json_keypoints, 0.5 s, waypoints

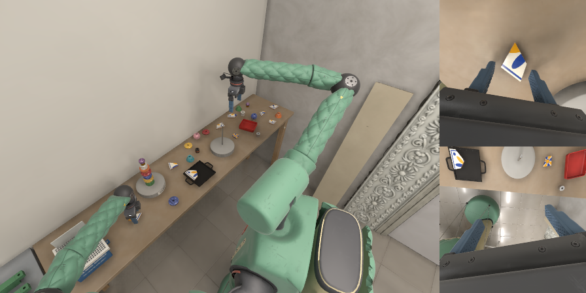R 430 -603 435, 0 0 -100, 0 -100 0, 110. L 738 18 30, 0 0 -100, 60 -80 0, 62. Base. Camera 88 359 1139, 29 -64 -71, -91 -41 -1
{"right": {"points": [430.7, -602.9, 555.4, 430.5, -537.7, 435.5, 430.4, -667.7, 435.2]}, "left": {"points": [737.8, 18.3, 150.3, 762.3, -14.6, 30.3, 713.5, 51.0, 30.2]}, "base": [0.0, 0.0, 0.000]}

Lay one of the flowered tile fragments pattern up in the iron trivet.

{"right": {"points": [430.7, -602.8, 555.5, 430.4, -537.7, 435.5, 430.3, -667.7, 435.4]}, "left": {"points": [738.4, 18.5, 140.9, 762.9, -14.4, 21.0, 714.1, 51.2, 20.8]}, "base": [0.0, 0.1, 0.000]}
